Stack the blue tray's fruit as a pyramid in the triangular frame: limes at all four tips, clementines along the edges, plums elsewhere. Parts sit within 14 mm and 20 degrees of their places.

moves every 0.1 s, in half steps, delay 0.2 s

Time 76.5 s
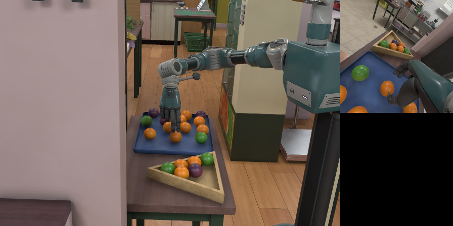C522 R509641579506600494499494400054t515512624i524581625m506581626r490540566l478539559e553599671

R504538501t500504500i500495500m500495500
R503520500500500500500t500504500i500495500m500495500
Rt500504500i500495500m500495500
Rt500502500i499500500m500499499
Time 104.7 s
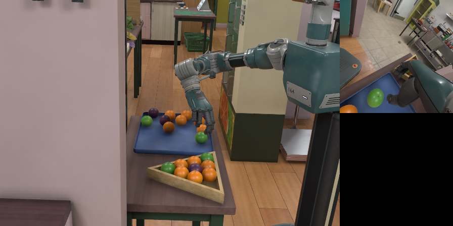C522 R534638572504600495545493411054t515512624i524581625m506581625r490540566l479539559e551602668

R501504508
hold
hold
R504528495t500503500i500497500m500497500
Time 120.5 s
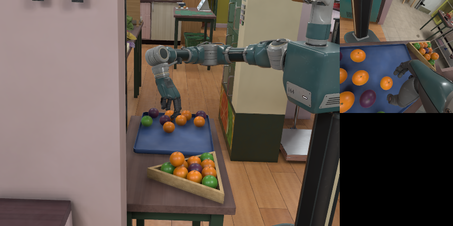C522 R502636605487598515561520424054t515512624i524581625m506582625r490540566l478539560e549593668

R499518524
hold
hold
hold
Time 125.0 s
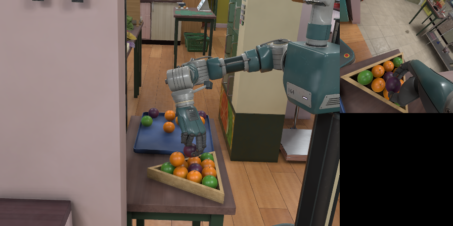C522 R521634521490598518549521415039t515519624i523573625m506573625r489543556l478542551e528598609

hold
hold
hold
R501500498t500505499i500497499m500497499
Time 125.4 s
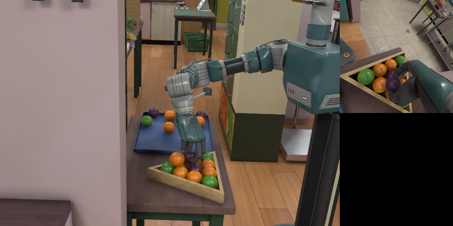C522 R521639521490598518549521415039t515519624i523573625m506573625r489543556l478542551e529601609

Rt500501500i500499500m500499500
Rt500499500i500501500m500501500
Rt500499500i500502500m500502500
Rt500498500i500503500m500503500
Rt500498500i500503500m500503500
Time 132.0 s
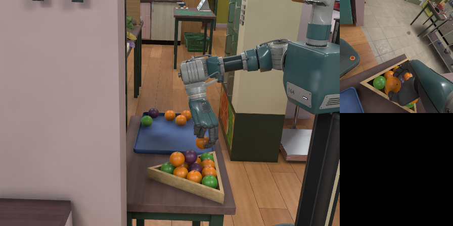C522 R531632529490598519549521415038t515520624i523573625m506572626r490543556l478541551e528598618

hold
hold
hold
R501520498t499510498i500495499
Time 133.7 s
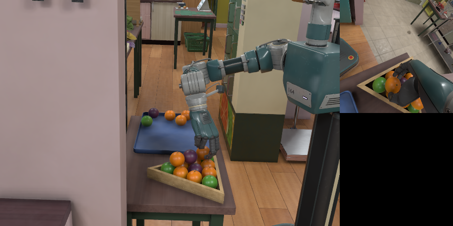C522 R532639528490598518549521415042t515517624i524574625m506574626r490543556l478541551e529602617

hold
Rt500497500i500504500r500498507l501498506
Rl501499504
R503496500r500499504l500500502
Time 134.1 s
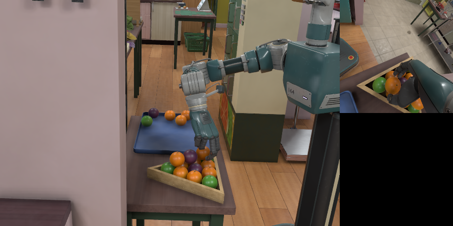C522 R532640528490598518549521415053t514512624i524580625m506581626r490541559l478540553e530602617

R501490498r500500502l500500502
R500478500r500500502
R500460503r500500502
R494448524502500501500l501500502
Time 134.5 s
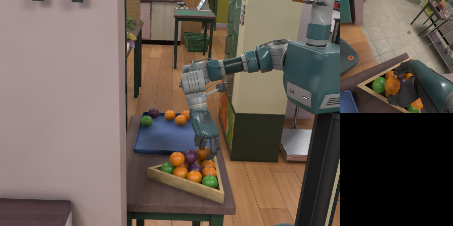C522 R532638528490598518549521415054t514512624i524581625m506582626r490540564l478539557e529602617

R481444551
R470458575502500501500
R466484587503500502500
R465504591
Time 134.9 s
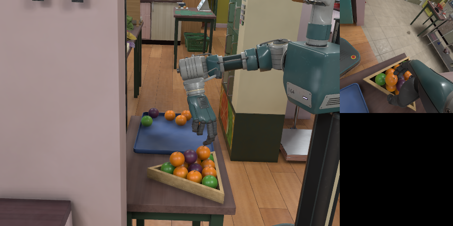C522 R529629533489598518549521415054t514512624i524581625m506582626r490540566l479539559e528597621

R463512593503500500500e520494579
R463514593504500501500
R463512593
R465512591
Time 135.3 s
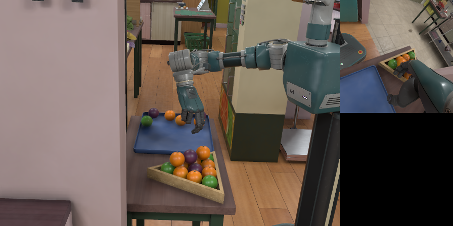C522 R520628556488597520548523416054t514512624i524581625m506582626r490540566l479539560e532596639

R463512593503500502500
R463512593
R463514593504500501500
R463512593
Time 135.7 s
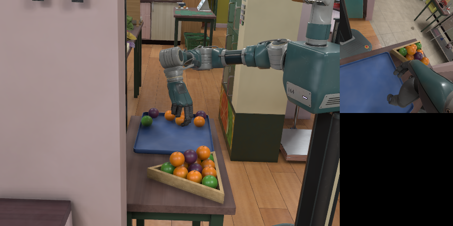C522 R512631577487597522548525416054t514512624i524581625m506582626r490540566l479539560e539595654

R465512591
R465512591503500502500e528486539
R462512592e526484535
R462512592503500502500
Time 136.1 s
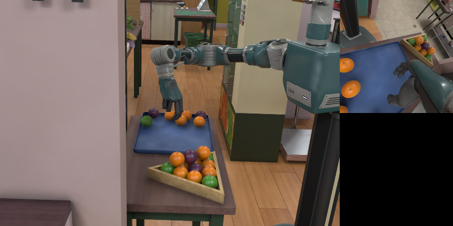C522 R503634598487596523548527416054t514512624i524581625m506582626r490540566l479539560e546594665

R463512593
R465512591503500502500
R465514591
R468516581504500501500
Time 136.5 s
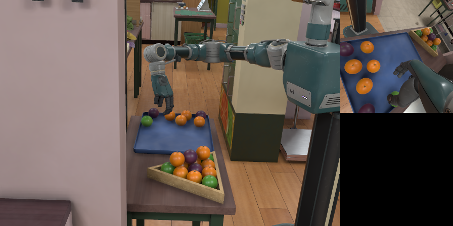C522 R495637619485596525547529417054t514512624i524581625m506582626r490540566l479539560e551591672

R475518564
R485516539
hold
R502500501
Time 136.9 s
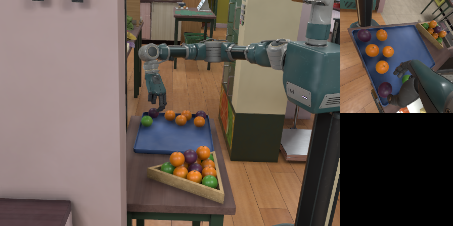C522 R488641635485595526547530417054t514512624i524581625m506582626r490540566l479539560e554591674

hold
hold
R498524506t501505500i500495500m500494499
R496546512
R496544512t500505500i500495500m500495500
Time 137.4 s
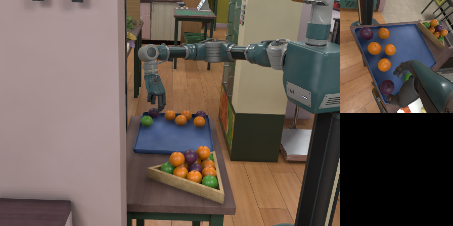C522 R488642636485595527547531417054t514512624i524581625m506582626r490540566l479539560e554591674

R498526506t500504500i500495500m500496500
R500510503t500504500i500495500m500496500
Rt500499500i500495500m500495500
R503500500i499500500m500495500
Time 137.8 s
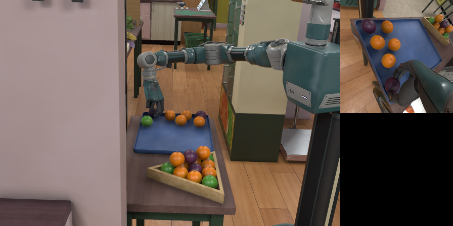C522 R486650638485595527547530417043t515517624i524575625m506575625r490540566l479539560e554593673

Rt500504500i499499500m500499500
Rt501511499i499498500r500500498l500500498
R503498500t501515498i500495499m500498499r500500497
R503494500t501513498l501500497
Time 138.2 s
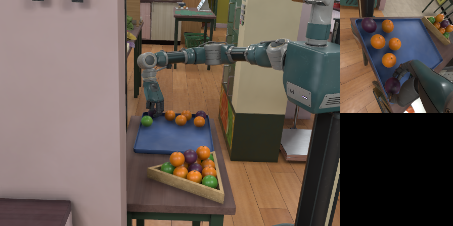C522 R486651638485595527547531417041t515516624i524573625m506571625r490540566l479539560e554594673

R502486497t501512498i499492498m500494498r500500497
R504468488m500493498r500500497l501500498e497486500
R508452476i499492499l500500498
R516446447t501512498r500500497l500500498
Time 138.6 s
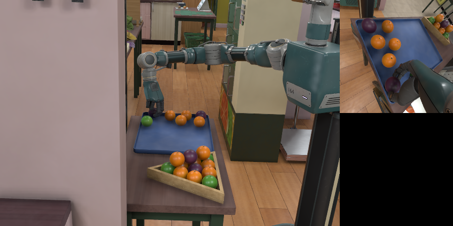C522 R486650639485595527547531417039t515519624i524573625m506573625r490540563l479539557e554593674

R524452417
R530464399i499493499m500495499r500501497l500500498
R531476395
R531482395
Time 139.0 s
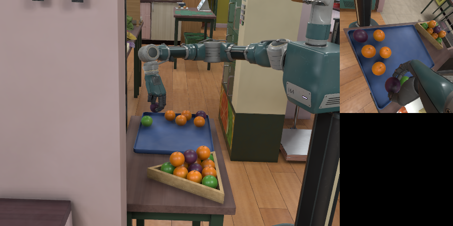C522 R488641630485595527547531417038t515519624i524572626m506572625r491540560l479539554e552591672

R531484395r499501499l500501498
R531484395e467504457
R531482395e465504450
R531482395r500501499l500501499e464504445
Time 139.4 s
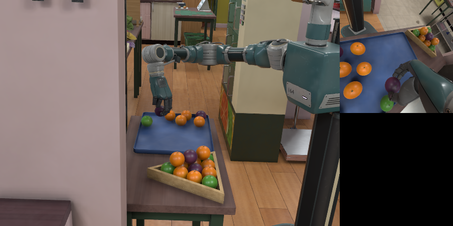C522 R495635605485595527547531417038t515519624i524572626m507572625r490541557l479540552e546593665

R531484395e465504440
R531484395
R531482395
R531484395
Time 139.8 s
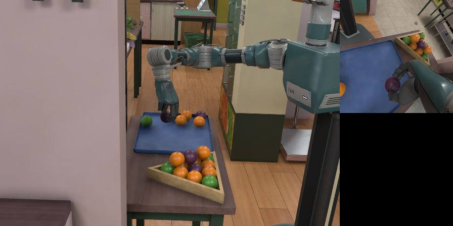C522 R501632582485595527547531417038t515519624i524572626m507572625r490542556l478541551e538594653

R531484395
R531482395
R531482395e479490416
R531482395500500503500e483484414
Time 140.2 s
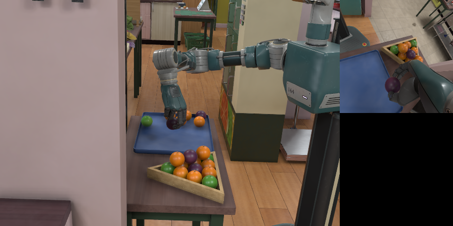C522 R507628559485595527547531417038t515519624i524572626m507572625r490542556l478541551e531594636

R531484395
R531484395
R531488395
R531502398
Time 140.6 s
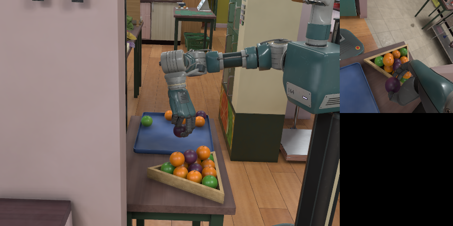C522 R513625539485595527547531418038t515519624i524572626m507572625r490542556l478541551e527592616

R529520406
R520538435
R511548466
R505534491
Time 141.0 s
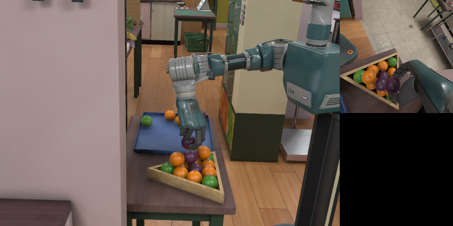C522 R519625514485595527547531418038t515519624i524572626m507572625r490542556l478541551e528591596

hold
hold
hold
R502522497e502506501
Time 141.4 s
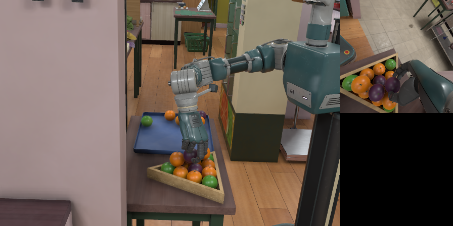C522 R521632509485595527547531418038t515519624i524572626m507572625r490542556l478541551e530594593

R501542496e503512500
R501536498e504518501
R503518500e503512500
R504506498
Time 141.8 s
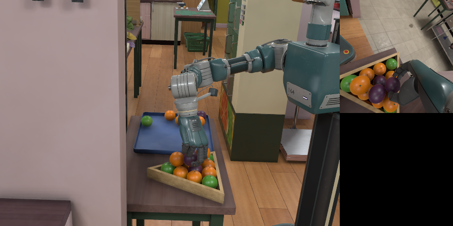C522 R520637509485595527547531417038t515519624i524572626m507572625r490542556l478541551e530595593

hold
hold
R503500500t502509499i500495499m499496499r500501500
R504500498t501503500i500498500m500499500
R504494495t500499500i500501500m500501500r500499500
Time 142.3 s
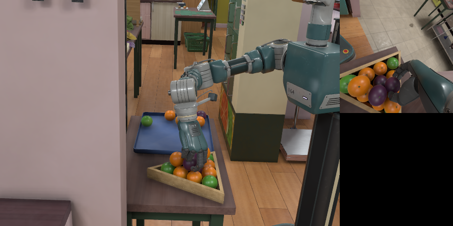C522 R520639509485595527547531417038t515519624i524572626m507572625r490542556l478541551e530597593

R504482495t499499500m500502500r500499500
R504462501t499498500i500502500m500502500
R505448514t500496500i500506500m500505500r500500502l500499501
R509442545500502500500t500494500i500509500m500508500r500500504l501497503
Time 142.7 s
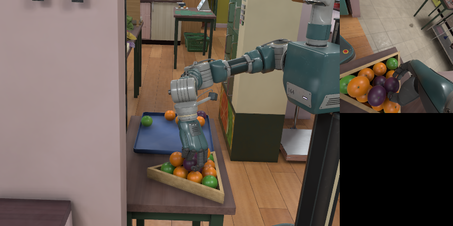C522 R521639508485595527547531417040t515518625i524573626m506573626r490542556l478541551e530596592

R513448578t500496500i500507500r500499503l501498505
R516470601500502500500r500499506
R517494609e495508605
R518506610501502498500r500499504l500501504e503510611
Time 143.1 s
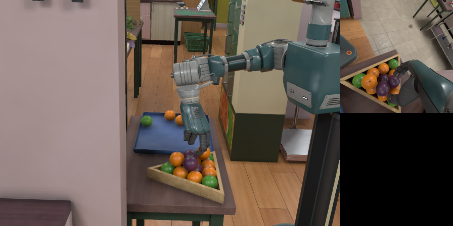C522 R522626517485595527546531417053t515513625i524581626m506581626r490541559l479539554e528593601

R520510609501502498500e511510610
R520512609501502498500r500500502
R518510610501502498500l500500501
R518510610501502498500l500499501
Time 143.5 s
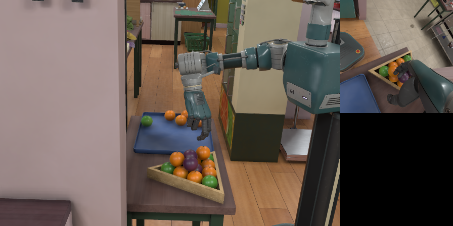C522 R526627542485595527545531416054t515512625i524582626m506582626r490540564l479540558e528594625

R520510609501502498500
R518510607
R517510609501504498500
R517508609
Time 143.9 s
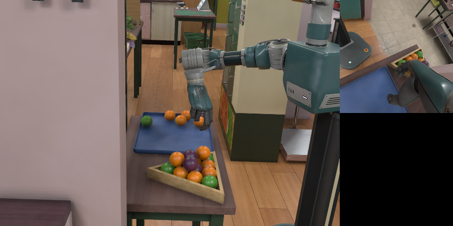C522 R529629566486595527544530416054t515512625i524582626m506582626r490540566l479539560e536596649

R518508607
R518508607502502501500
R518508607
R520510609501502498500
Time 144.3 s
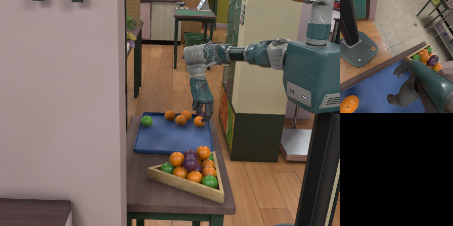C522 R533631590486595527543530415054t515512625i524582626m506582626r490540566l478539560e551592672

R517510609501502498500
R515514608500504500500
R516522601
R514532577
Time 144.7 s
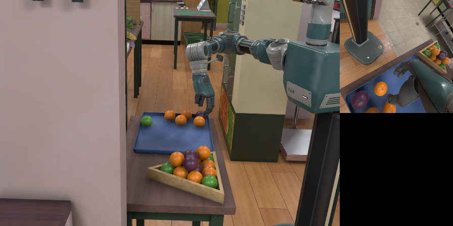C522 R536633611487595527542531414054t515512625i524582626m506582626r490540566l478539560e573581689

R509538547e537482511
R504526521
R502508504
hold
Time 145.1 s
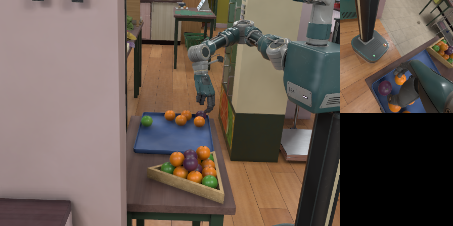C522 R539640632487595528540531414054t515512625i524582626m506582626r490540566l478539560e588571694

hold
hold
R501500498
hold
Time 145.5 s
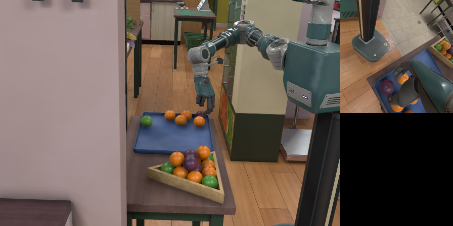C522 R539642632487595528540531414054t515512625i524582626m506582626r490540566l478539560e588571694

R501500498
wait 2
R499526504t500505500i500495500m500495500
R494550511
R496546512i500495500m500495500
R497528508t500504500i500494500m500495500
R500512503t500504500i500493500m500495500
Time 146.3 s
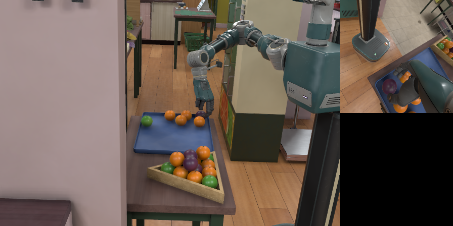C522 R538647634487595528540531414048t515515625i524578626m506578626r490540566l478539560e587572694

Rt500500499i500493500m500495500
Rt500502499i500497499m500499499
Rt501507499i499497499m500498499r500500499l500500499
Rt501513499i499496499m500498499r500500497l501500497
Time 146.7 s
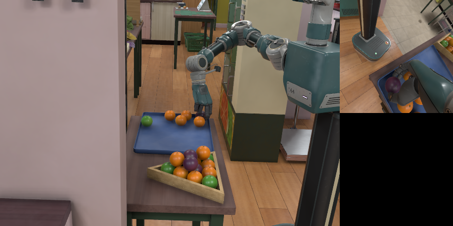C522 R538651635487595528540531414041t515517625i524573626m506574626r490540566l478539560e587572694

Rt501514498i499494499m500496499
R501492498i499493499m500495499r500500497l501501497
R502484497i499492498r500500497l501501497
R502466494
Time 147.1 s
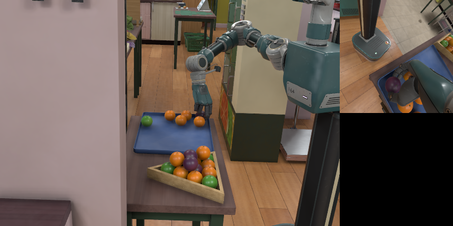C522 R538651635487595528540531414040t515518624i524573626m506573625r491540564l479539558e587572694

R503450487r499500497l500500498
R501436460
R498432430500498500500r500501497l500500498
R497448406
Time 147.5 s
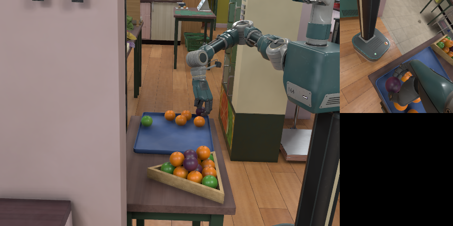C522 R538644634487595528540531414039t515519624i524572625m506573625r490540560l479540554e588571694

R495470395501498498500
R496482391r499501498l500501499
R497486389500498500500
R499486390
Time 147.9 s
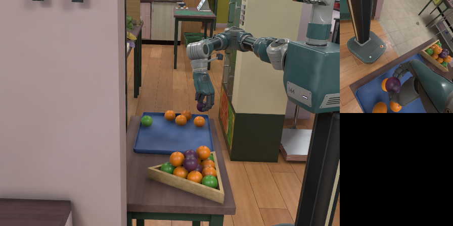C522 R537633615487595528541531414039t515519624i524572625m506573625r491541558l479540553e574580689

R499486390500498503500r500502499l500501499e413536420
R499486390500496503500e418526414
R497486389
R497486389500498500500
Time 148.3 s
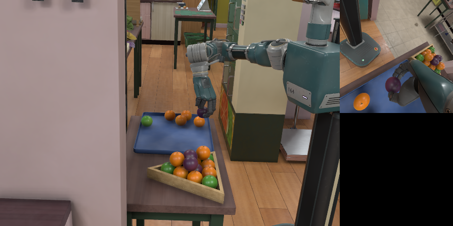C522 R536631594487595528542531415039t515519624i524572625m506573625r490542556l478541552e552591673

R499486390
R499486390499498502500
R499486390499498502500
R499484390
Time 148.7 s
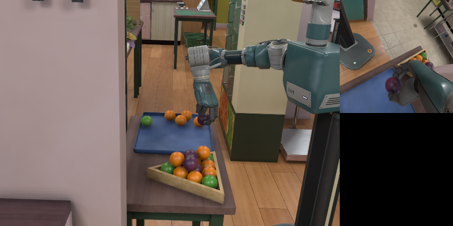C522 R535628570486595528544531416039t515519624i524572625m506573625r490543556l478542551e537595650

R496486391500498500500e474488396
R496486391499496502500
R499490390
R499506393497498500500
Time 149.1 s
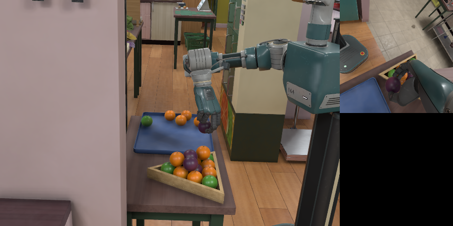C522 R533624543486595528545531416039t515519624i524572625m506573625r490543556l478542551e529595626

R499524403
R499540433499498502500
R501548466
R502534491
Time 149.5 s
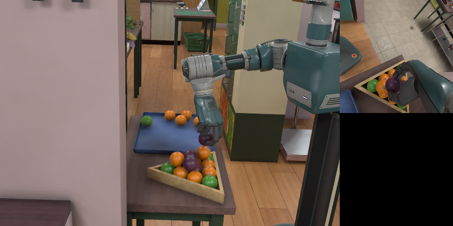C522 R532625520485595527547531417039t515519624i524572625m506573625r490543556l478542551e528594604

R501512498
hold
hold
R504522498
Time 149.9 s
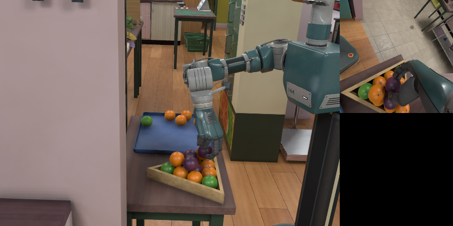C522 R532632516485595527547531417039t515519624i524572625m506573625r490543556l478542551e529597601

R506540499
R504536501
R503520500
hold
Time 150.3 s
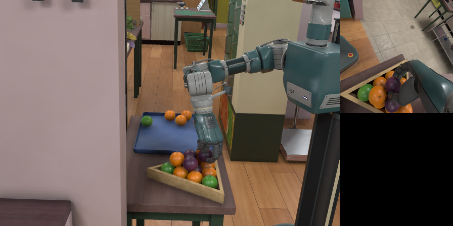C522 R532637516485595527547531417039t515519624i524572625m506573625r490543556l478542551e529599601

hold
hold
Rt501506499i500496499m500497499
Rt499500500i500499500m500499500
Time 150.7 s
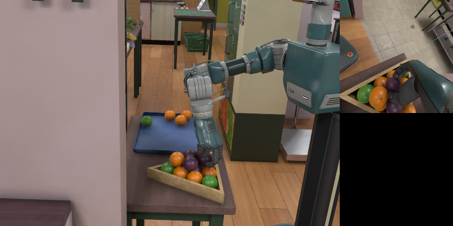C522 R532640516485595527547531417039t514519624i524572625m506572625r490543556l478542551e530601601

R502500497t500499500i500501500m500501500
Rt500499500i500502500m500502500
Rt500499500i500503500m500503500
Rt500498500i500503500m500503500
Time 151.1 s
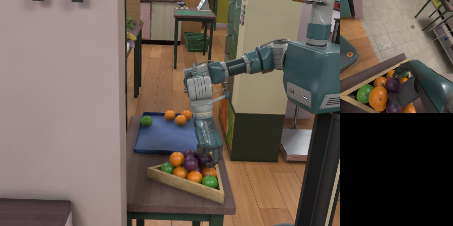C522 R532640515485595526547531417042t514517624i524573625m506573625r490543556l478542551e530601601

Rt501495500i500507500m500507500r500498504l500499503
Rt501496500
Rm500504500r500498507l501498506
Rr500500504
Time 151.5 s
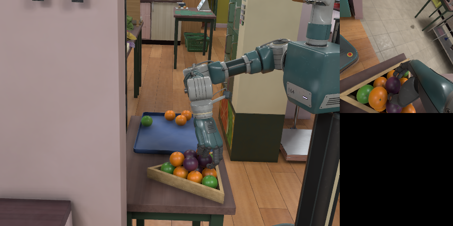C522 R532640515485595526547531417050t514514624i524579625m506579625r490542558l478541552e530601601

R503496500r500500504l500500503
R504488498r500500502l500500502
R504474498r500500502l500500502e495482496
R505456504r500500502e493472499
